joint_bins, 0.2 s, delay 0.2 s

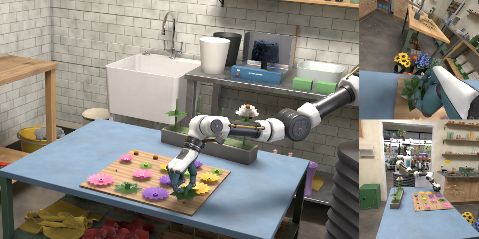R joints 60 -4 40 18 -66 -17, 706 -117 946, -6 16 -99, 93 36 0, 3, tips 18 33 106, 18 59 108, 7 44 63, -10 41 57, -22 41 52. Torso joints 391. Base. Camera 1263 1306 1702, -33 -89 -32, -94 33 6

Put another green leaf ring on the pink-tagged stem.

119 141 165 141 97 126 0 128 128 128 128 128 128 128 128 128 128 129 127 128 128 128 128 128 128 128
